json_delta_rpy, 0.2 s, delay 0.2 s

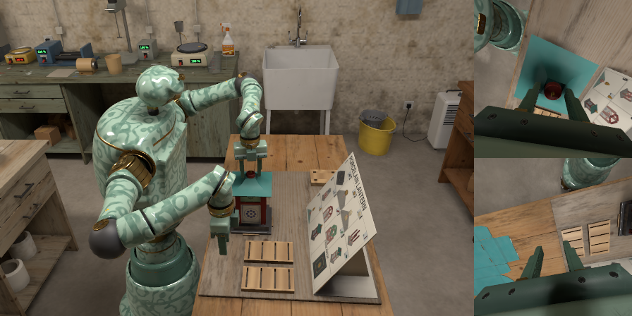R 392 -387 1062, 1 0 -100, -6 100 0, 39. L 420 -26 1058, 0 0 -100, 97 24 0, 48. Base. Camera 581 -1159 1839, -15 83 -53, 99 15 -4

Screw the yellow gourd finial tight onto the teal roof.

{"left": {"position": {"x": -6.4, "y": 25.2, "z": 9.5}, "rotation": {"roll": 0.0, "pitch": 0.0, "yaw": 2.5}}}
